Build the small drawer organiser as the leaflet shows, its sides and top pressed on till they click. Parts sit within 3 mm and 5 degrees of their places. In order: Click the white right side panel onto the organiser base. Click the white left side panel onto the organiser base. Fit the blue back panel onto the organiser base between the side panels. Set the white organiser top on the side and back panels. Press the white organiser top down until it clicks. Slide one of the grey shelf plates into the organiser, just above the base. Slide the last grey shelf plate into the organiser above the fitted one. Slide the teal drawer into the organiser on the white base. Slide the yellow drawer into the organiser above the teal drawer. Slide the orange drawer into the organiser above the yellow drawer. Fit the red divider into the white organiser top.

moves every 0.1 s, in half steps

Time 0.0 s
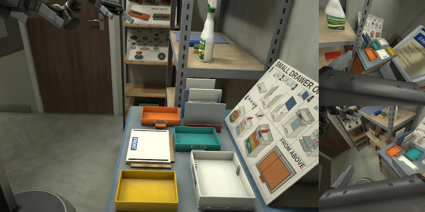C527 R428522402534558574591500459110e394488290 L464533511565541436439479424110e380543582

R500500500500500500493 L500500500500500500495
R506504494 L505504493498500501500
R514510483497500502474 L514508483496498505481
R529522466493500504500 L529518466491498509500
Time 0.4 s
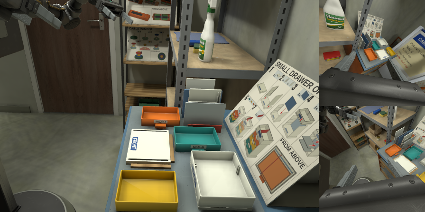C527 R430524400533559573591500459084e393489289 L465535509565541436440476424091e380543582

R547534449491500505474 L545528445487496514484
R551538444491498505500 L549530441487496514500e532430512
R544532451493498504500 L544526451491496512500e531432510
R533526461495498503500 L536522462491496509500e537464498
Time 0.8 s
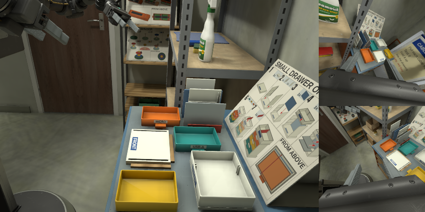C527 R440531390530564571592501460063e391495286 L475541497562543435445465424075e387530584

R532524466495498503500 L534520467491494509500e549512485
R538528461495494503481 L542524461494492510488e574564461
R552540446496492505500 L561534445498488513500e607588434
R564548430496490505484 L578540434505486513491
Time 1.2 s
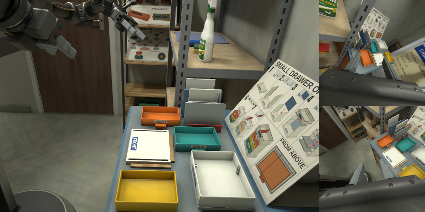C527 R448538380525567570593502464037e390498285 L485547489563545437453458422056e402539576

R572552424497492504500 L588542431511482512500
R572552424500498500497 L589542434519478510492
R569554427502504499500 L588540440524474510500e618488400
R569552427504510495500 L588540444526474511492e610460405
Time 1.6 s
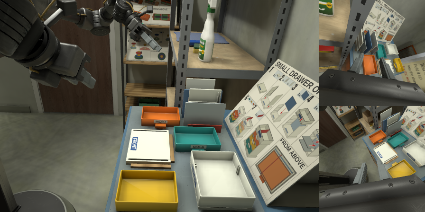C527 R463549364524567570594503465030e391504284 L504556475568558454469466411039e428545556

R569554427506514494500 L587540447528474510500e599440406
R573554425506516494500 L589542446528474510491e592430399
R575554424506516494500 L591538445528472510500e586434386
R572552428506516494500 L586536453525474509495e570450374
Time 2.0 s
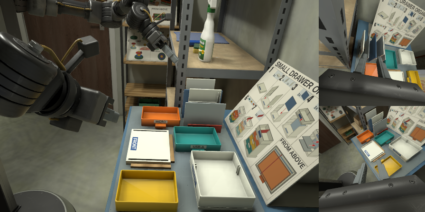C527 R477559351532563571590501457030e392511284 L520563465569568476485481403029e447532535

R567550435506514494500 L573532459523478508500
R557540446504512495500 L560526476519482505500
R540528462503510496500 L549520498514488504500
R525514479503506496500 L541516521508492502500
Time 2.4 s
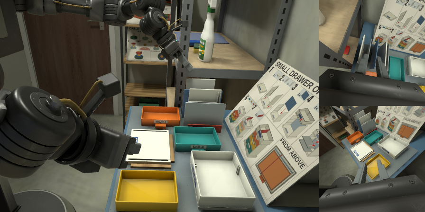C527 R489568338540559570586500450030e396516287 L534569459567574495499495400024e455527515

R510506492501504497500 L537510541505498502500
L533512548504500500497
L529520539503502501497
L523530521
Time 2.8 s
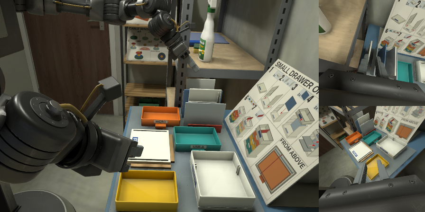C527 R489568338542559569586500449030e396517287 L541572467567574497498498400021e455526516

L520532507
L514528501
hold
hold
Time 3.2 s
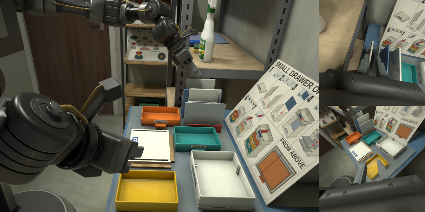C527 R490568338542559569586500449030e396517287 L544577467567574497498498400021e455529515

hold
hold
L504510503500498500500
L509522504
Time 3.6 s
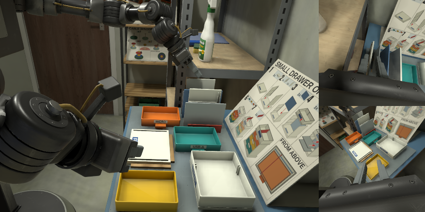C527 R490568338542559569586500449030e396517287 L544578468567574498499498400021e455529515

L515536503
R500500500 L519542501
L519542501
L516534500500500500500
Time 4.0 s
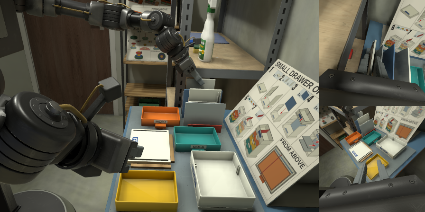C527 R490568338542559569586500449030e396517287 L548586468567575498499498400021e455532512

L510522501
L504512500
hold
hold
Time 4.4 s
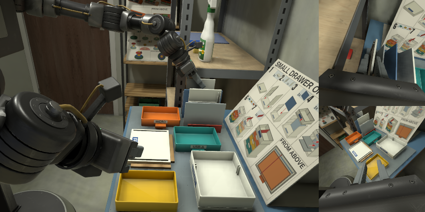C527 R490568338542559569586500449030e396517287 L549589468567575498499498400021e455533511

L500500500
L500500500500500500479
hold
hold
hold
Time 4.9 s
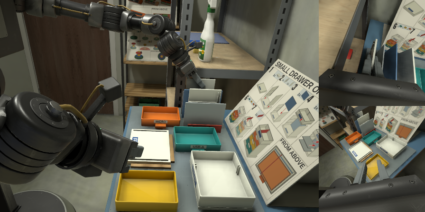C527 R490568338542559569586500449030e396517287 L549589468567575498499498400005e455533510

hold
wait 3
L500486500
L498472501
L496456500502500499500
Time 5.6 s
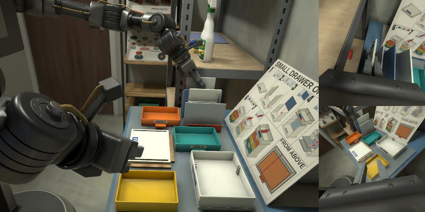C527 R490568338542559569586500449030e396517287 L549586468567574498499498400004e455532511

L488452500504500500500
L474456498507502501500
L457470496512504500500
L433478494518508499500
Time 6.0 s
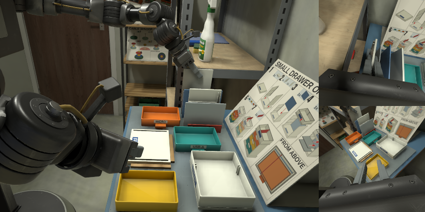C527 R490568338542559569586500449030e396517287 L544578468567574501498503400004e455528513

L416480492522508499500
L416482492525508500500
L427484488521508500500e504480491
L433484482519508501500e511436487
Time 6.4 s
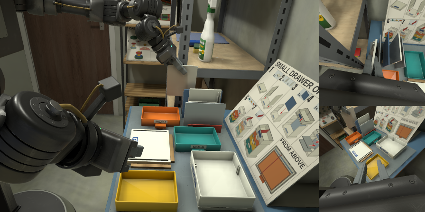C527 R490568338542559569586500449030e396517287 L528574466568573508492518402004e455527515

L429484471519506501500e517392465
L423486460517504502500e514368439
L430488443514502504500e508382416
L442492429e503414402
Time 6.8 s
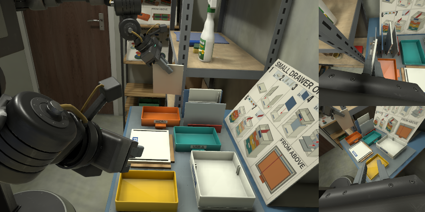C527 R490568338542559569586500449030e396517287 L513571458569571513488529405004e457504505

L458498411498498505500e497436392
L472500396491496505500e491446388
L480500390489496504500e483450386
L483500386487496505500e476456387
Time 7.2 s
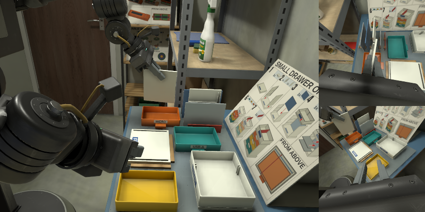C527 R490568338542559569586500449030e396517287 L507571438566574512489525404004e455493482

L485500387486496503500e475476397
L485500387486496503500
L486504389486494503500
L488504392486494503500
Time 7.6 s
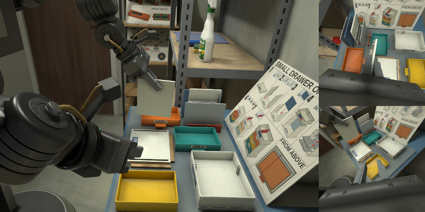C527 R490568338542559569586500449030e396517287 L504571414564577507493515401004e450491462

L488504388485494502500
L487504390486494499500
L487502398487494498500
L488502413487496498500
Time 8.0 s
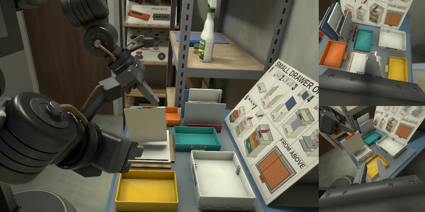C527 R490568338542559569586500449030e396517287 L501572392563578503497505400000e443497445

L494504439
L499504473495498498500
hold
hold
